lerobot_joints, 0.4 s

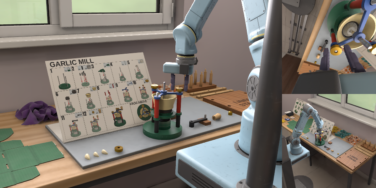R joints 22 24 23 129 -27 35 -128, 440 -20 948, 0 0 -100, 73 69 0, 36. Torso joints 532. Base. Camera -412 693 1252, 81 -50 -29, -52 -85 1
{"j1.pos": 22.1, "j2.pos": 23.7, "j3.pos": 23.2, "j4.pos": 128.7, "j5.pos": -26.7, "j6.pos": 35.3, "j7.pos": -127.7, "grip.pos": 50, "t1.pos": 531.5, "forward.pos": 0.0, "left.pos": 0.0, "turn_left.pos": 0.0}

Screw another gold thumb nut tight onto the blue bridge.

{"j1.pos": 24.1, "j2.pos": 24.6, "j3.pos": 25.9, "j4.pos": 127.7, "j5.pos": -29.4, "j6.pos": 36.5, "j7.pos": -136.7, "grip.pos": 29, "t1.pos": 531.5, "forward.pos": 0.0, "left.pos": 0.1, "turn_left.pos": 0.0}
